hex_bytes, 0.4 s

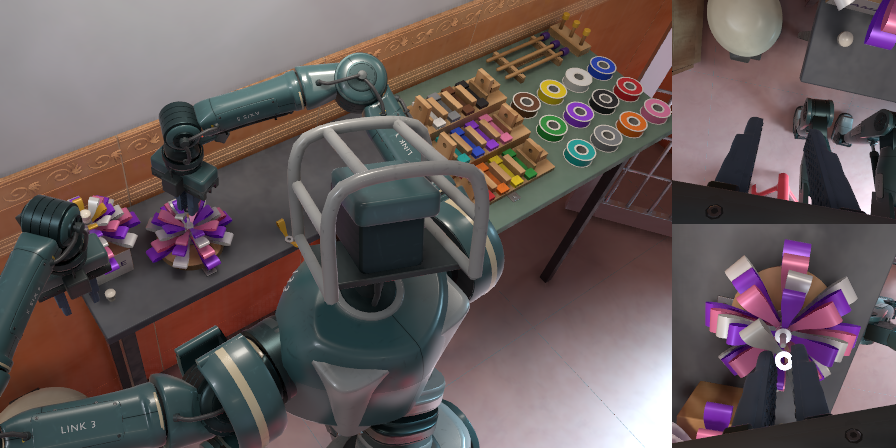R -164 1044 818, 0 100 0, 88 0 -48, 14. L -299 994 575, 0 100 1, 82 0 57, 35. Base. Camera 1943, 9 79 60, 99 -11 0

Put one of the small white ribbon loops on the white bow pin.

7F67F18DB800800800E1D800800800800800800AF3800800800
